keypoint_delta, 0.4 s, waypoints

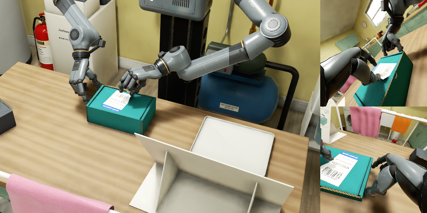R -227 931 1185, 39 91 -15, -44 4 -89, 47, tips 17 3 124, 27 89 125, 6 44 75, -13 40 67. L -87 889 1152, -47 85 -23, 78 52 35, 14, tips 21 -26 123, 26 -69 125, 6 -44 75, -13 -40 67. Base. Camera 1001, 2 64 77, 100 -3 0

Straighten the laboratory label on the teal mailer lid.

R504501499500500493503500502t511504501i500500500m500500500r500499499 L496499502490495498506505505t504490498i500500500m500500500r500500499 B500500500
